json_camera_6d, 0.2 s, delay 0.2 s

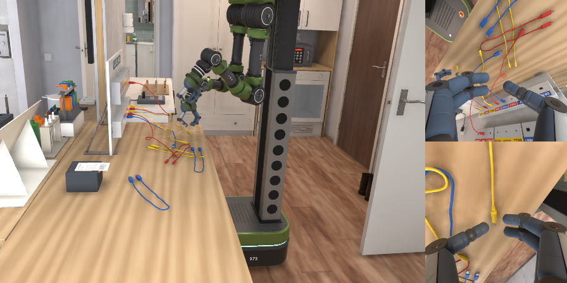R -126 -82 2112, 3 97 25, 83 -17 53, 21, tips 0 -20 130, 12 18 131, -12 19 131. L -120 -177 1776, -30 81 51, -67 20 -72, 21, tips 0 19 130, 12 -19 131, -12 -19 131. Base. Camera 1429, 5 -95 -31
{"right": {"position": [-0.126, -0.082, 2.112], "rotation": [-0.558, -0.193, 0.807, 0.829, -0.167, 0.533], "gripper": 0.021, "thumb": [0.000, -0.020, 0.130], "index": [0.012, 0.018, 0.131], "middle": [-0.012, 0.019, 0.131]}, "left": {"position": [-0.120, -0.177, 1.776], "rotation": [0.682, 0.551, -0.481, -0.668, 0.203, -0.715], "gripper": 0.021, "thumb": [0.000, 0.019, 0.130], "index": [0.012, -0.019, 0.131], "middle": [-0.012, -0.019, 0.131]}, "base": [0.000, 0.000, 0.000]}

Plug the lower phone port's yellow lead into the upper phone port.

{"right": {"position": [-0.126, -0.072, 2.115], "rotation": [-0.558, -0.193, 0.807, 0.829, -0.167, 0.533], "gripper": 0.021, "thumb": [0.000, -0.020, 0.130], "index": [0.012, 0.019, 0.131], "middle": [-0.012, 0.019, 0.131]}, "left": {"position": [-0.120, -0.177, 1.777], "rotation": [0.682, 0.550, -0.481, -0.668, 0.203, -0.715], "gripper": 0.021, "thumb": [0.000, 0.019, 0.130], "index": [0.012, -0.019, 0.131], "middle": [-0.012, -0.018, 0.130]}, "base": [0.000, 0.000, 0.000]}
